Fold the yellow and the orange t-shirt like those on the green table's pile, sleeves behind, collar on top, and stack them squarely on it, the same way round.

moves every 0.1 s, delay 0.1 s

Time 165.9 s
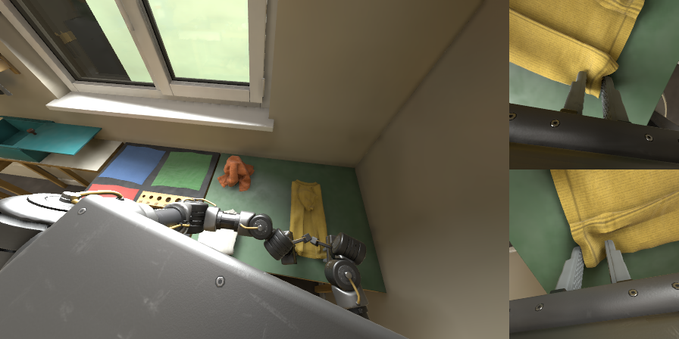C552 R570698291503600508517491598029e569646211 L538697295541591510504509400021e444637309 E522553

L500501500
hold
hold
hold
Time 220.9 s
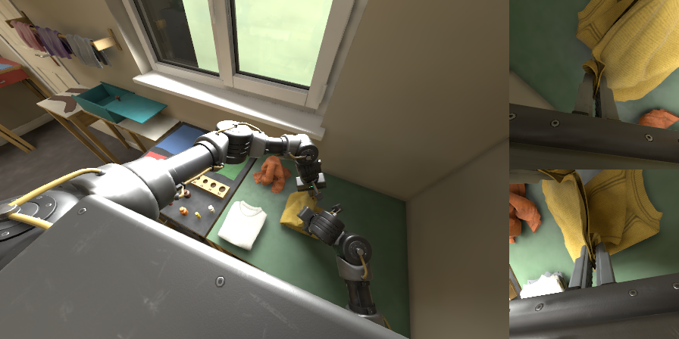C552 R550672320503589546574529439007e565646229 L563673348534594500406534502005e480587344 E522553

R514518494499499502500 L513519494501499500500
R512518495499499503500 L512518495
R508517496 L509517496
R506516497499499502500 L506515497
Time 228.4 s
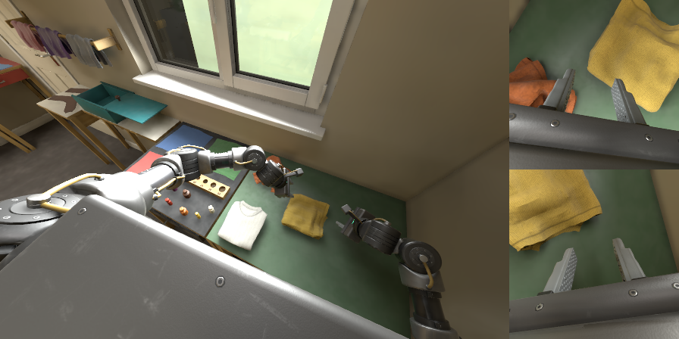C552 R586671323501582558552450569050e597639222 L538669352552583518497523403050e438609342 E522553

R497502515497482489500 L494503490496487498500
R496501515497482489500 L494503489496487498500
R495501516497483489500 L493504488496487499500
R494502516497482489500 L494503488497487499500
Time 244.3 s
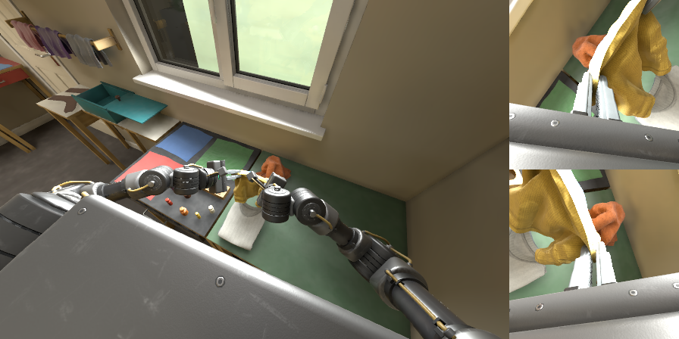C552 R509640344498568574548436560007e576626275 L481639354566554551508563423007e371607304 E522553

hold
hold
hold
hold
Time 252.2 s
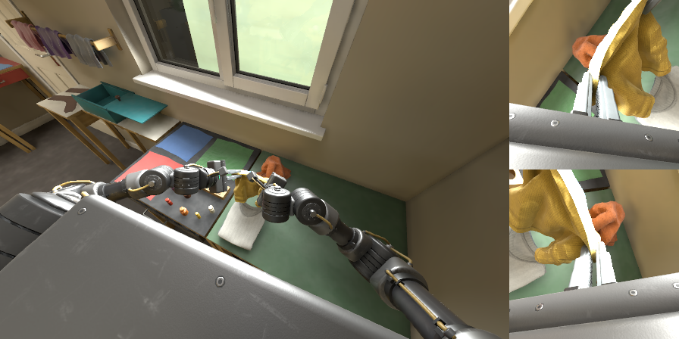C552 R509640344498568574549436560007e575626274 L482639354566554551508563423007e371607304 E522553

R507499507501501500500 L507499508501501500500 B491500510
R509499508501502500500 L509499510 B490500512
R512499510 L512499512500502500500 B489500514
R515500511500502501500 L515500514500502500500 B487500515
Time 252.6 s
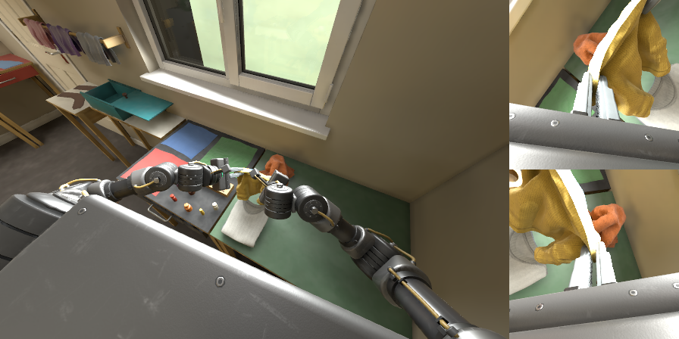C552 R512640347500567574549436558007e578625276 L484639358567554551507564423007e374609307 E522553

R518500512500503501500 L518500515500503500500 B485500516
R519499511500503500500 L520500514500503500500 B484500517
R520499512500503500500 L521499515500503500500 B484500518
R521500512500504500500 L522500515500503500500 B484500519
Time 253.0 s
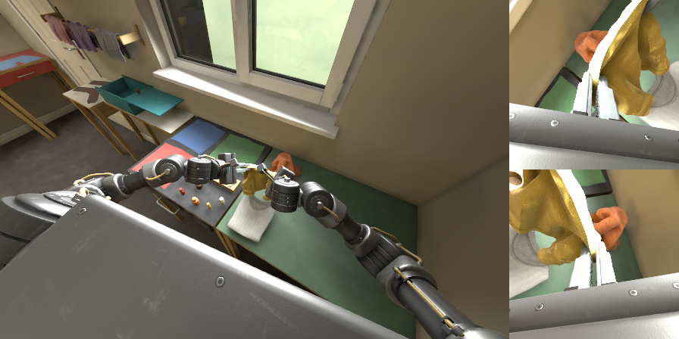C552 R518640351502567574552436557007e580624275 L491639363569554548504563423007e381611313 E522553

R522500512500504500500 L523500516500503500500 B484500519
R523499512500504500500 L524500516500503501500 B484500518
R524499510500504500500 L524499514500504501500 B485500517
R523499508500504500500 L524499511500504500500 B487500515
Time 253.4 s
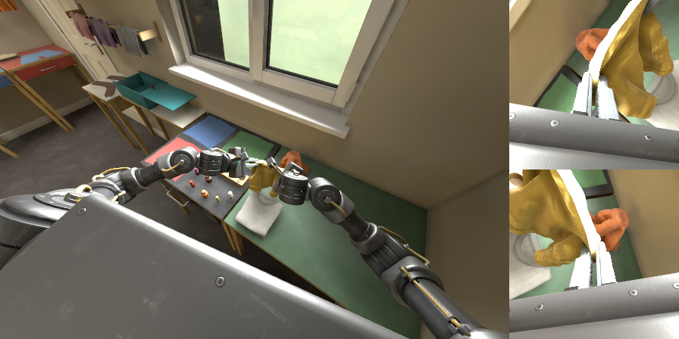C552 R527640356505568573554436555007e583623275 L500640369571554545501563423007e390614319 E522553

R522500507500503500500 L523500511500504500500 B488500514
R520500506500503500500 L521500510500503500500 B489500513
R518500505500503500500 L519500508500503500500 B490500511
R515500503501503500500 L517500505 B492500508
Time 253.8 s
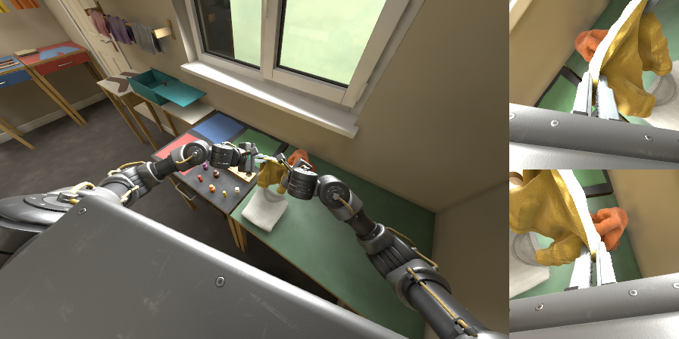C552 R535640360509568573557436552007e587623274 L509639374573554541497563423007e399615325 E522553

R513500501501503500500 L514499504501502500500 B494500505
R512499500 L511499502 B497500503
R509500499 L509500501500501500500
R506500498499501500500 L506501500500501501500
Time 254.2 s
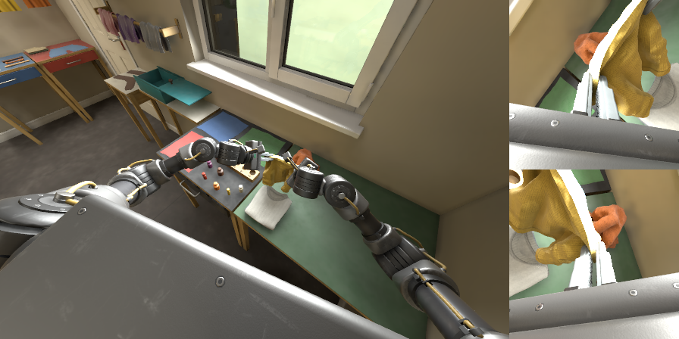C552 R541640361511567573559436549007e590622274 L515639376574554539495564423007e405616328 E522553

R504500498 L504500500
R502499498500501500500 L502500499500501500500
hold
hold
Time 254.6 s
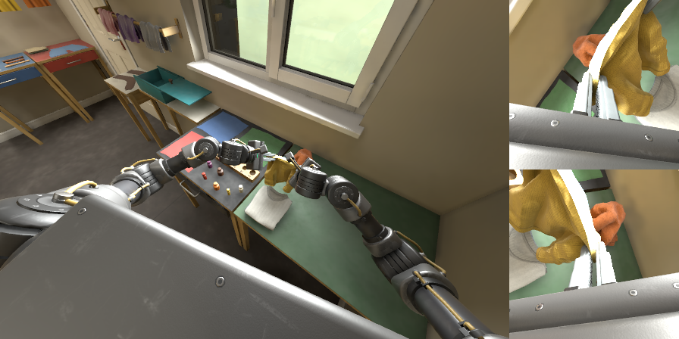C552 R542640360512568573559436550007e590624272 L517639375575554538493563423007e406616328 E522553

R500500500
hold
hold
hold
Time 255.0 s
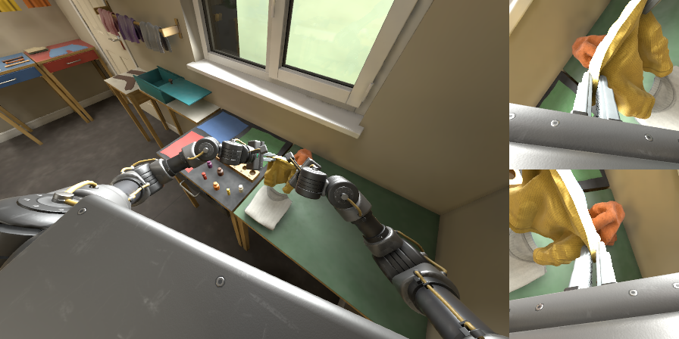C552 R542640360512568573559436549007e590623272 L517639375575554538493563423007e406616328 E522553

hold
hold
hold
hold
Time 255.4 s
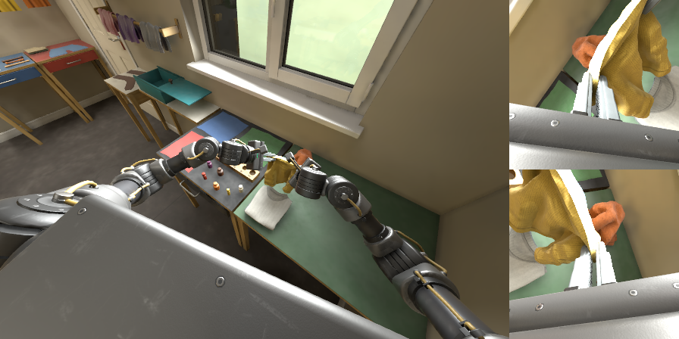C552 R542640360512567573559436549007e590623272 L517639375575554538493563423007e406616329 E522553

hold
hold
hold
hold
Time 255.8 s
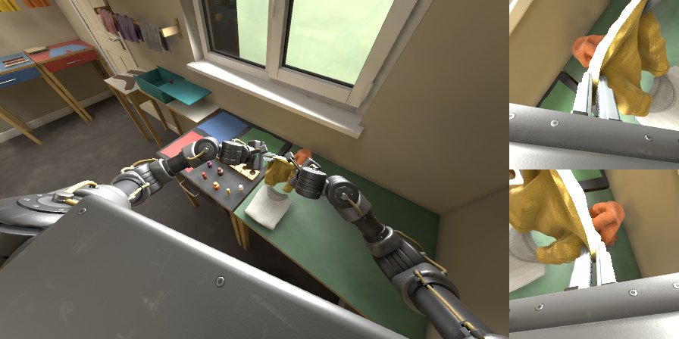C552 R542640360512567573559436549007e590623272 L517639375575554538493563423007e406616328 E522553

hold
hold
hold
hold
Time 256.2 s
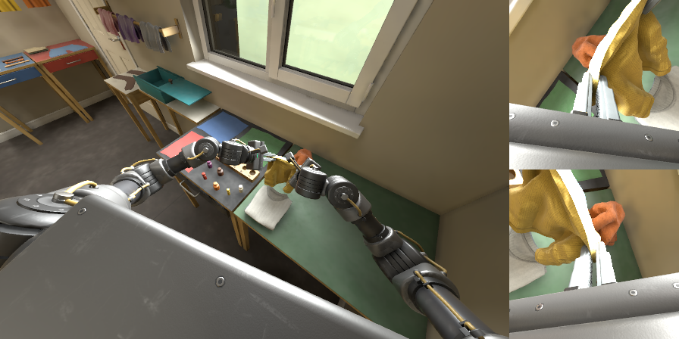C552 R542640360512568573559436549007e590623272 L517639375575554538493563423007e406616328 E522553

hold
hold
R499500500502500498500 L500500499502499499500
R499500499504501495500 L500501499505498498500
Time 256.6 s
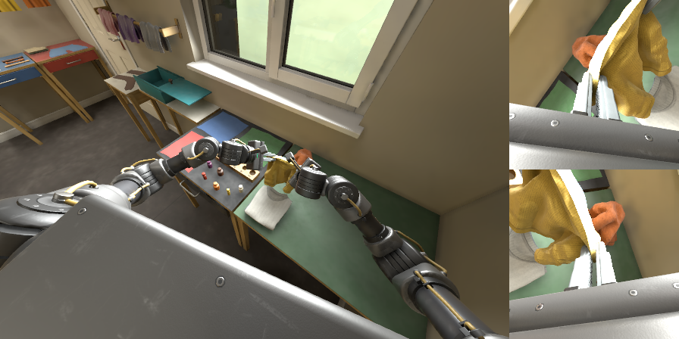C552 R542640360512568573559436549007e590623272 L517639375575554538493563423007e406616328 E522553

R500501499506501493500 L500502498507498497500
R500502498507501493500 L500502499508498497500
R500502498508501492500 L500501498509497497500
R500503498508501491500 L500501498510497496500
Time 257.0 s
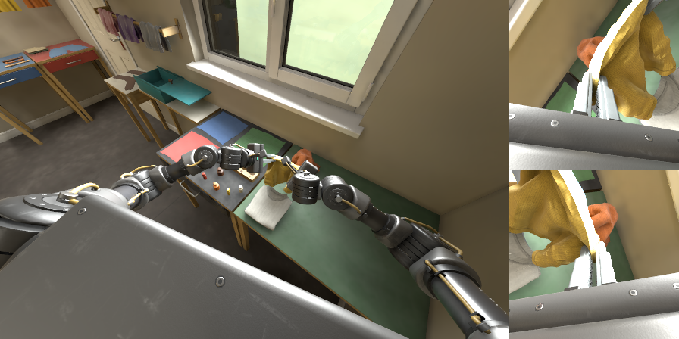C552 R542640359518561577554428544007e598612280 L517640375576549544497569428007e405620324 E522553

R500504497509502489500 L500502498511496495500
R499504497510502488500 L499503498512496495500
R499503497510502488500 L499503498512496495500
R500503497510502488500 L499503498513496495500
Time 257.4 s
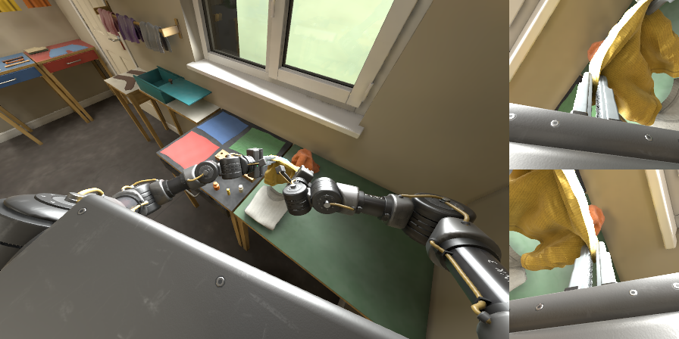C552 R542641359528547584544416532007e598595293 L517641374576538553504579438007e404626315 E522553

R500503497510502489500 L499502498512496495500
R500503498509502489500 L500502497511496495500
R500503498508502490500 L500502498510496496500
R500502498507502491500 L500502499509497496500
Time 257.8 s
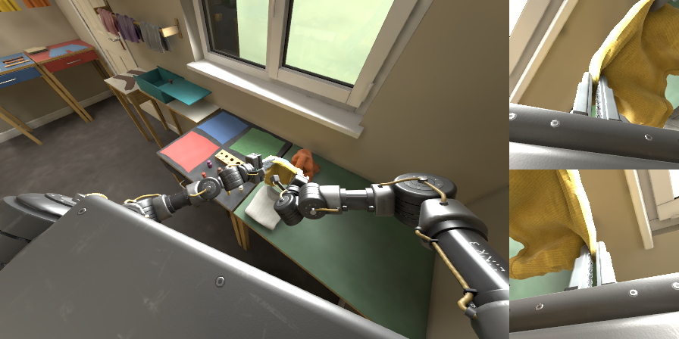C552 R542642358536530588531407519007e589588300 L517642373575524562512587452007e406632305 E522553

R500502498506502493500 L500501499507497497500
R499502498505502494500 L499501499506497497500
hold
hold
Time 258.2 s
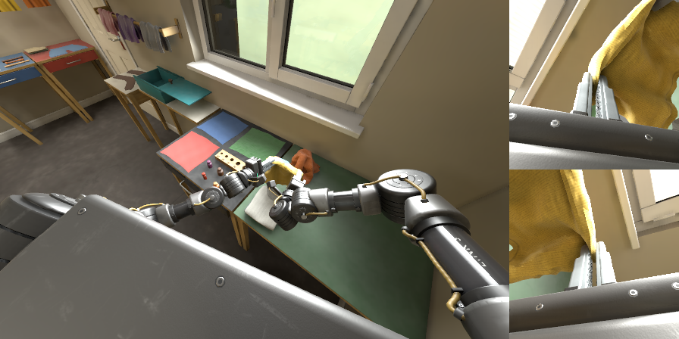C552 R542643357541518590522403510007e582589302 L517643373573514566517591462007e408636299 E522553

hold
hold
hold
hold
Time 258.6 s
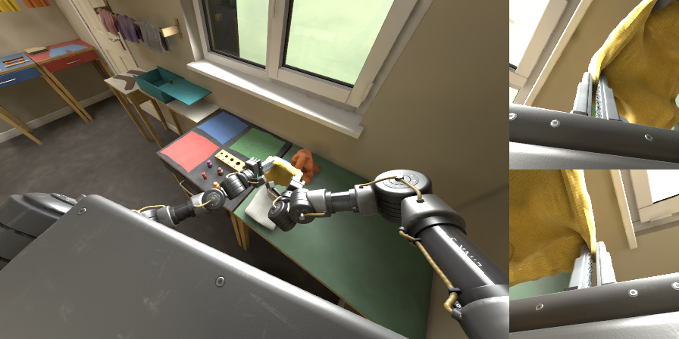C552 R542643357541517590520403509007e581589302 L516643373573513567518591463007e409636298 E522553

hold
hold
hold
hold
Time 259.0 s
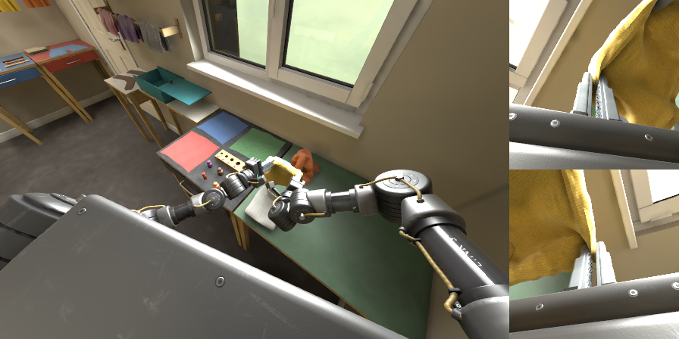C552 R542643357541517589521403509007e581589302 L517643373573513567518591463007e409636299 E522553

hold
hold
hold
hold
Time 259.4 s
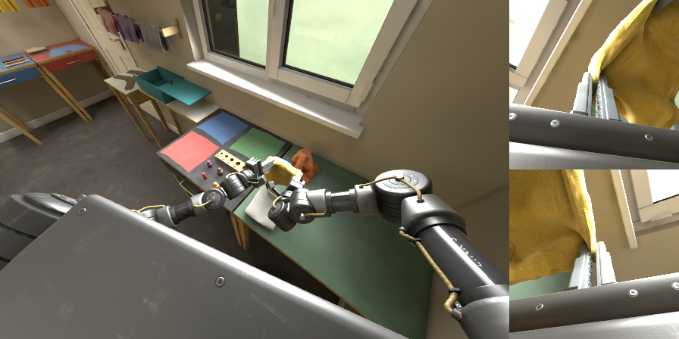C552 R542643357541517589521403509007e581589302 L517643373573513567518591463007e409636299 E522553

hold
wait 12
R502505501501500500500 L501505501
R503510502502500500500 L502511502
R503513503 L503514503501500499500
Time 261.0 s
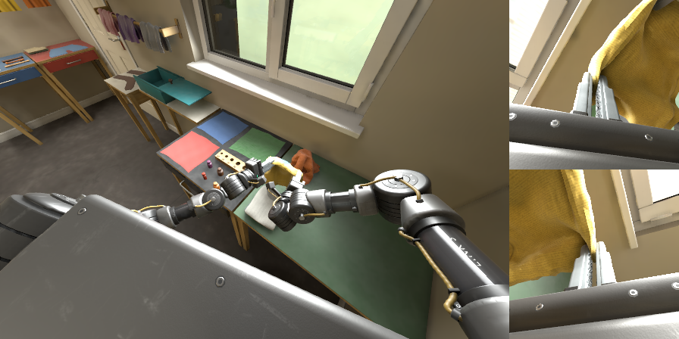C552 R542645358541517590521403509007e581589302 L517644373573513567518591463007e409636299 E522553

R502514503501500500500 L502514503
R502514502501500500500 L502513503
R502513501 L501513502
R501512501501500500500 L501512501
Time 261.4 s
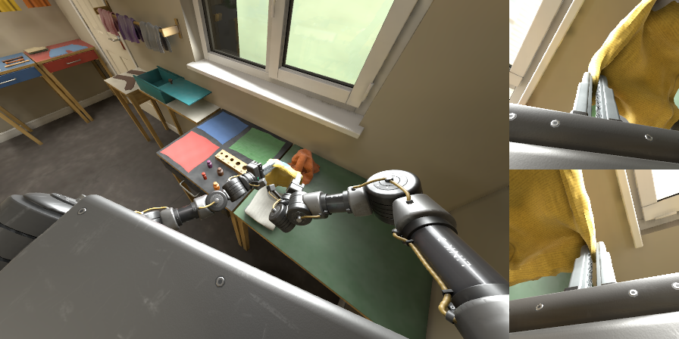C552 R543650359541515590520402507007e578590302 L518649374573512567519591463007e411637298 E522553

R500511500501500500500 L500511501500500499500
R500510500 L500509500
R500508499 L499507500
R497505496 L497505496
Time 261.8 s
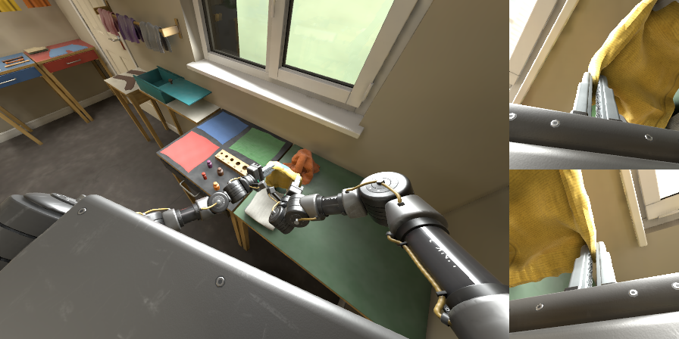C552 R543654359541514590520402506007e575592302 L518654374574511567520591463007e412638297 E522553

R494503491 L494503492
R490502485 L490502486
R487502481499499501500 L487501482
R485502480 L485503480
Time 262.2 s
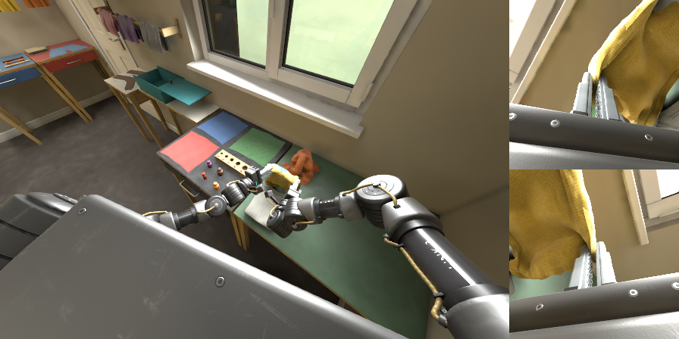C552 R540656355541514590521402506007e573594301 L515655371573511567520591463007e410638295 E522553

R485503480499499501500 L485503480500500500500
R486504481498499502500 L486504482499500501500
R487506481496499503500 L487506482498500502500
R488507482495499504500 L487507482498500503500
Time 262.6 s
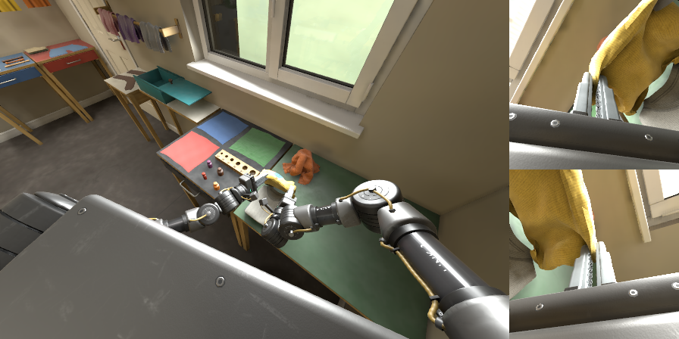C552 R534657347539519590523403510007e572598299 L509657362573513567518591462007e402637288 E522553

R488508482495499505500 L487509482497501503500
R488509483495499504500 L487509483497501503500
R488511483495499503500 L488511483496501503500
R488513484496499502500 L489512484496501503500
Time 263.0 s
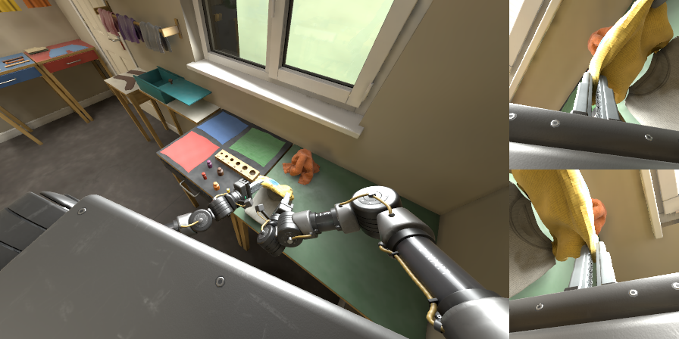C552 R530660341537526589528405516007e572601298 L504660356574518565514590458007e398636285 E522553

R489513484497499502500 L489513485496501503500
R490514485497499502500 L490514485495501503500
R490515485496500503500 L490515486495501503500
R491515487496500503500 L491516487495501504500
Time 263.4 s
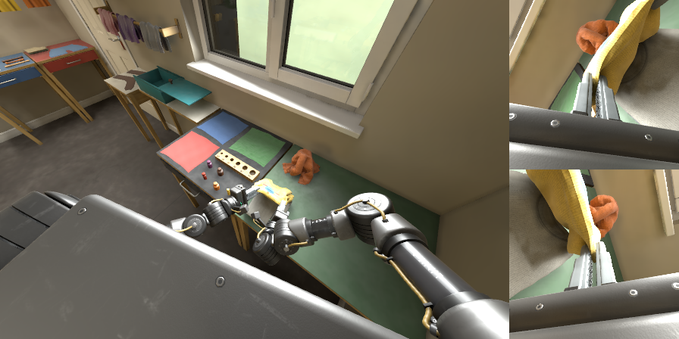C552 R525667334535532588531407522007e570606295 L500666350574526562510587452007e392634281 E522553

R492515488496499502500 L491515488495501504500
R493514490496499502500 L493514489495501504500
R494514490496499502500 L493514490495501504500
R494514491496500503500 L494514491495501504500
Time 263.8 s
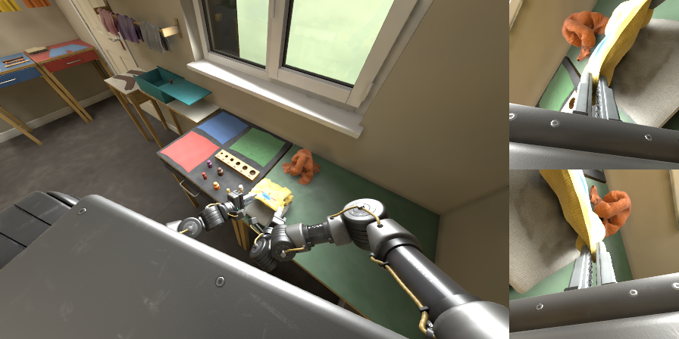C552 R522672330533537587533409526007e568609293 L497671346573533560505584447007e390633280 E522553

R495513491496500503500 L494513492495501503500
R495513492496500503500 L494513493495501503500
R496512493496499502500 L495512494495501503500
R496511494496499502500 L496511495496501504500
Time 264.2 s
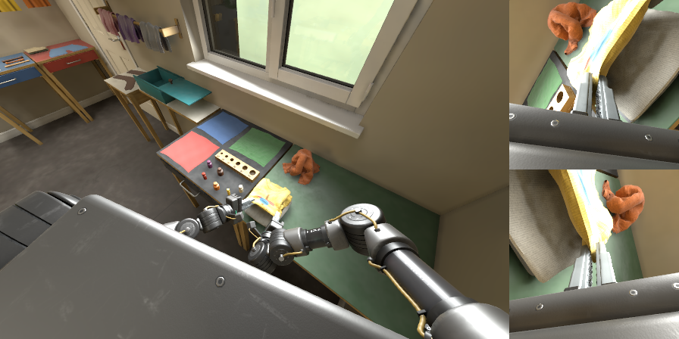C552 R520677327532543585536412531007e567612291 L495676343572540556501581441007e388631280 E522553

R496511494496499502500 L496511495496501504500
R497511495497500502500 L496511495496501503500
R497510495497500502500 L497510495496501503500
R497510495497500502500 L497510496496500503500
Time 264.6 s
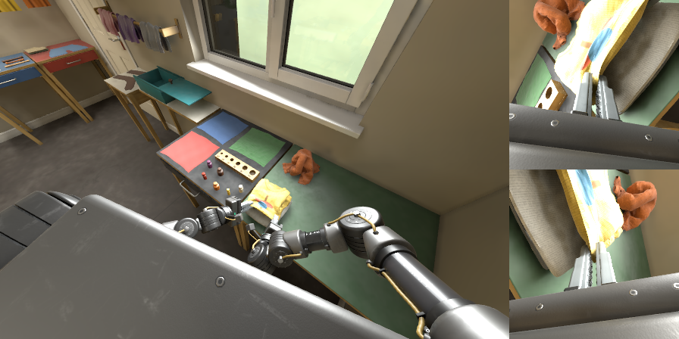C552 R519681325530548583538415535007e567613290 L493681341571546553496577437007e387631281 E522553

R497509496497499502500 L497509496496500503500e499498507
R499506498 L499506497e498498506
R500502499 Le499498504
L500501500
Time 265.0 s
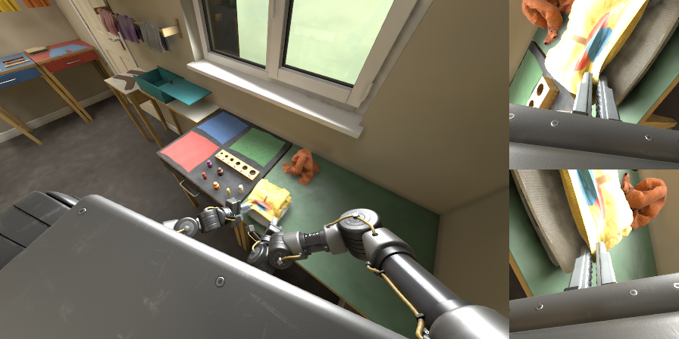C552 R518684324528551582540417538007e567614289 L493683339570550551494575434007e387630283 E522553

R500500499499500500500
hold
hold
hold
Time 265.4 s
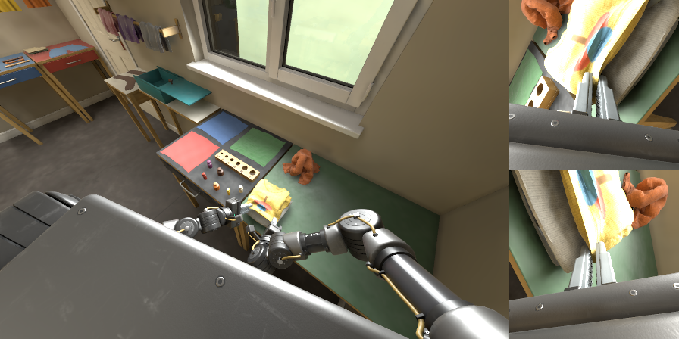C552 R518684324528551581540417539007e567614289 L493684339570551551494575434007e387630283 E522553

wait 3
R500496499501501501500 L500496499501501501500
R500492498 L500493499502501501500
R499490497501502502500 L501491499503501501500
R499490496502502503500 L501491499503501501500
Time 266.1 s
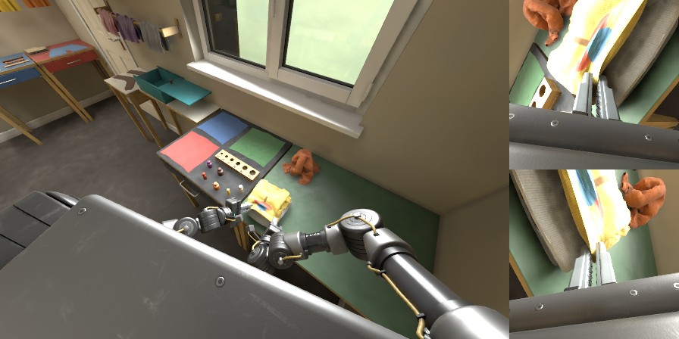C552 R518682323528551581541417538007e567614289 L493682339570550551493576435007e386630283 E522553

R499491495502502503500 L501491499504502501500
R499491494502502503500 L501492498504502502500
R498494494501502504500 L500495498504502502500
R497498494501502504500 L500498498503502502500
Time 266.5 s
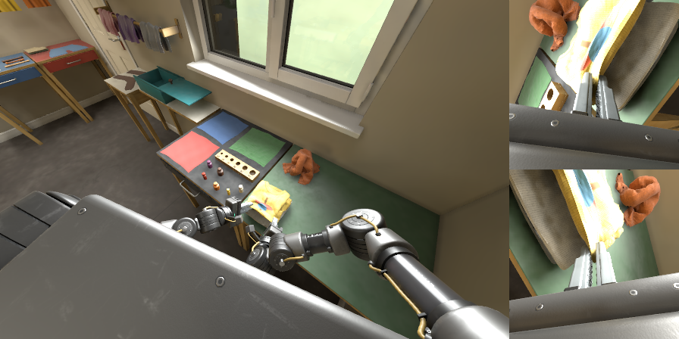C552 R517679321529550582545418535007e568614289 L493679339570549551490579439007e385629283 E522553

R497502494501502503500 L499502498502502502500
R496505494500502503500 L499505498502502503500
R496507494499501503500 L498508498501502503500
R497508495499501503500 L499509498
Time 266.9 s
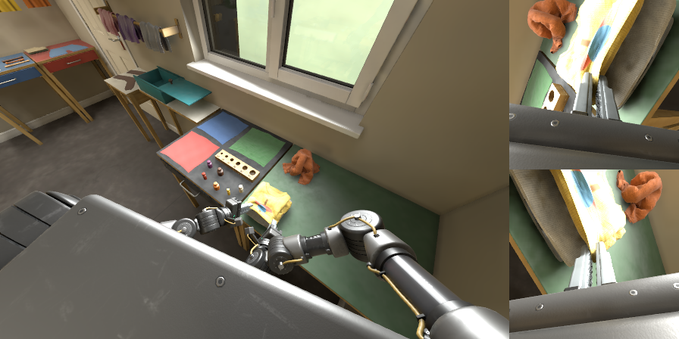C552 R516680319528551581550420533007e567615288 L493680338570550551485580442007e385629283 E522553

R498508496499501503500 L499509498500501502500
R498508496 L499508498500501502500
R499505497500500502500 L499505499
hold
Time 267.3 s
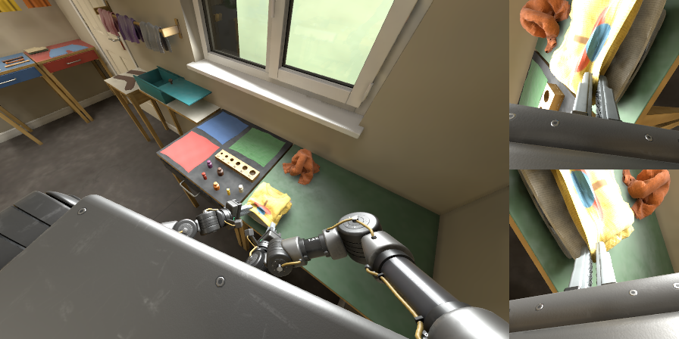C552 R515683318527553580553422533007e566616287 L492683337570551550482580442007e385629283 E522553

R500500500
hold
hold
R500498499500500500523 L499499499500500500523
R500497499 L499497499
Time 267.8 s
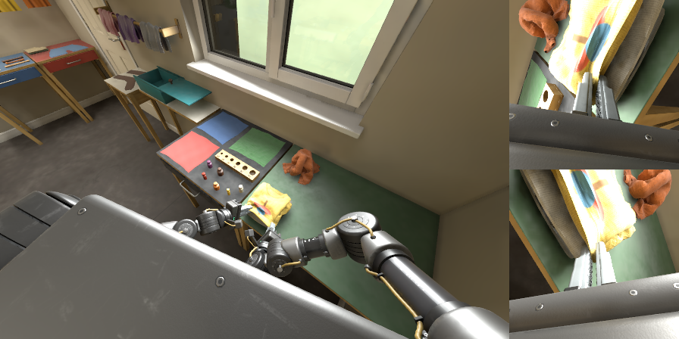C552 R515683318527553580554422533007e566616287 L492683337570551550482580442007e386629283 E522553

R500496498 L499496499
R499495498 L499496498
R496496495 L497496494
R493496491 L494496491
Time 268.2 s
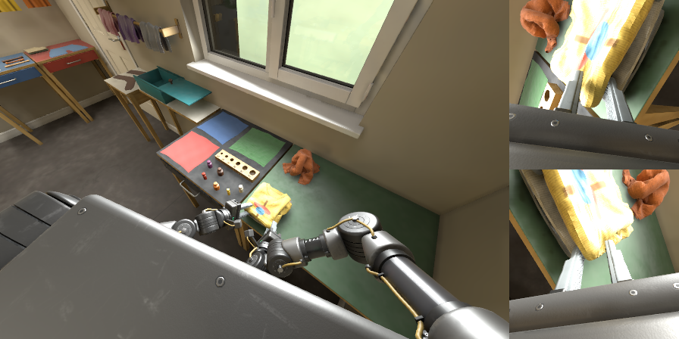C552 R515682317527553580554422533030e567616287 L492682336570552550482580442030e385629283 E522553

R491497488 L492497488
R491497488 L491496488
R491497488 L491497488
R491497488 L492497489
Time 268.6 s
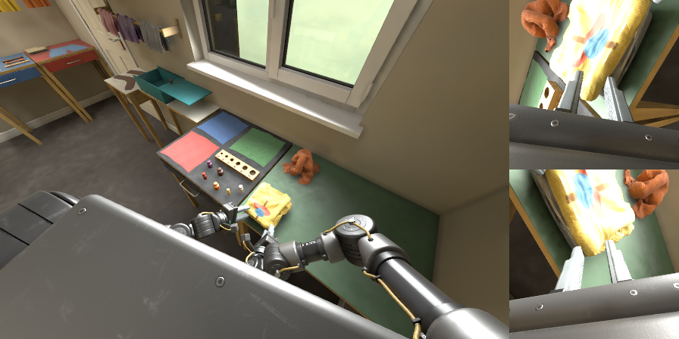C552 R512681313527553580553422533030e565618286 L488681332570552550482580442030e382627280 E522553

R491497488 L492497488
R491496488 L492496489
R493490490 L492490490
R494483492 L494483492
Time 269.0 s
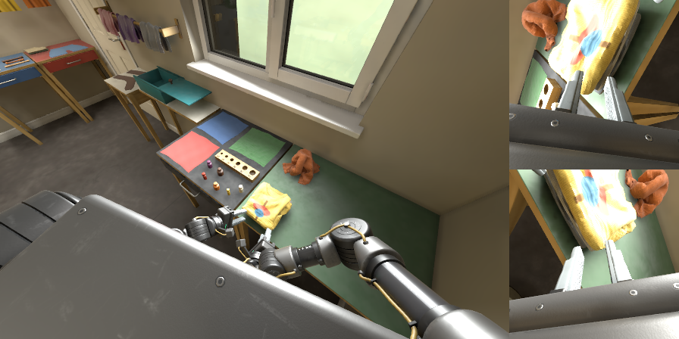C552 R508679308527553580553422533030e562619284 L485679327570552550482580442030e378625277 E522553

R495480493 L495479493
R496482494e493489511 L495480494
R498489497e491485515 L497486495
R499495500e493489511
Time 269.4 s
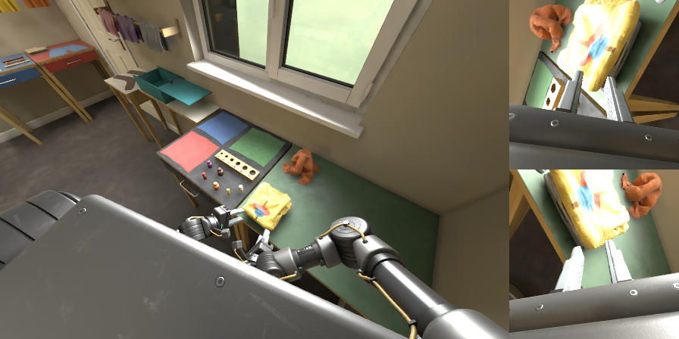C552 R506672305527553580554422533030e561619285 L483672325570552550482580442030e374621276 E522553

Re498498502
hold
hold
L500500500
